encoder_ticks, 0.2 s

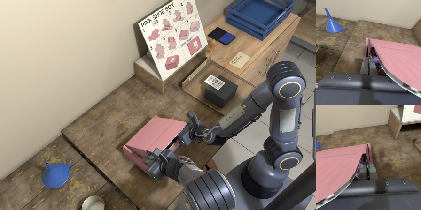R joints -45 28 -8 131 -113 40 136, 448 -34 105, 79 4 -62, 2 -100 -4, 6. L joints -47 18 -27 141 -128 34 144, 436 144 105, 79 4 -61, 8 -100 4, 2. Torso joints 488. Base. Camera 81 467 1124, 40 -43 -81, -73 -68 0
1530,2372,1962,3538,761,2500,3595,6,1512,2254,1745,3651,587,2437,3681,2,488,0,0,2048

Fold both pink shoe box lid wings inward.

1530,2376,1963,3533,771,2502,3589,16,1511,2254,1745,3649,591,2435,3678,16,488,0,0,2048
